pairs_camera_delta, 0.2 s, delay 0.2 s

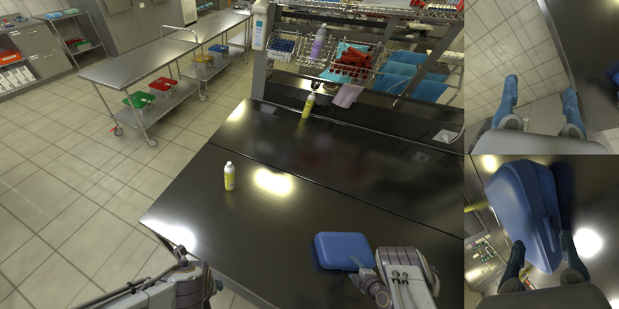R 472 441 728, 1 0 100, -1 100 0, 56. L -74 345 468, 0 67 75, 94 -26 23, 72. Base. Camera 912, 0 -67 -75

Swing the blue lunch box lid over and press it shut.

R: position x=-1 y=-66 z=-79 rotation rx=-13.4 ry=-0.4 rz=+0.2 grip=+16 | L: position x=+0 y=-1 z=+0 | base forward=+0 left=+0 turn_left=+0.0
